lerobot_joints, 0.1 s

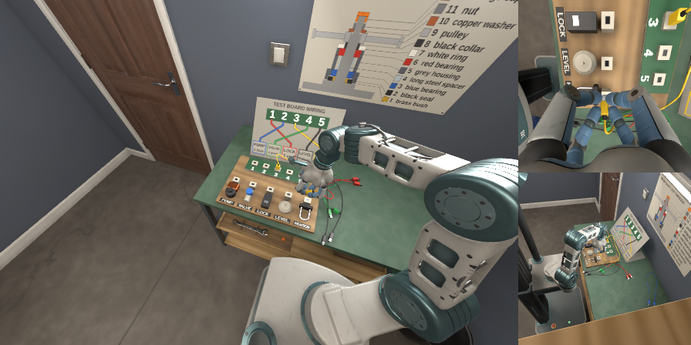R joints 59 -99 17 102 -8 58 91, 422 130 123, -2 8 -100, 72 -69 -7, 20, tips 0 -19 156, 16 0 155, 0 20 157, -21 0 157. Torso joints 562. Base. Head 20 52. Camera 11 188 707, 58 21 -79, 33 -94 0
{"j1.pos": 59.3, "j2.pos": -99.4, "j3.pos": 17.4, "j4.pos": 102.0, "j5.pos": -8.3, "j6.pos": 58.4, "j7.pos": 91.2, "grip.pos": 13, "thumb_x.pos": 0.0, "thumb_y.pos": -18.9, "thumb_z.pos": 155.6, "index_x.pos": 15.5, "index_y.pos": 0.0, "index_z.pos": 154.8, "middle_x.pos": 0.0, "middle_y.pos": 20.5, "middle_z.pos": 156.6, "ring_x.pos": -20.6, "ring_y.pos": 0.0, "ring_z.pos": 156.5, "t1.pos": 561.6, "forward.pos": 0.0, "left.pos": 0.0, "turn_left.pos": 0.0, "pan.pos": 19.5, "tilt.pos": 52.1}

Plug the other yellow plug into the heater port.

{"j1.pos": 52.6, "j2.pos": -103.4, "j3.pos": 22.2, "j4.pos": 96.0, "j5.pos": 12.6, "j6.pos": 68.4, "j7.pos": 83.8, "grip.pos": 4, "thumb_x.pos": 0.0, "thumb_y.pos": -19.6, "thumb_z.pos": 155.3, "index_x.pos": 15.3, "index_y.pos": 0.0, "index_z.pos": 154.7, "middle_x.pos": 0.0, "middle_y.pos": 15.8, "middle_z.pos": 154.6, "ring_x.pos": -16.1, "ring_y.pos": 0.0, "ring_z.pos": 154.6, "t1.pos": 561.1, "forward.pos": 0.0, "left.pos": 0.0, "turn_left.pos": 0.0, "pan.pos": 19.5, "tilt.pos": 52.0}
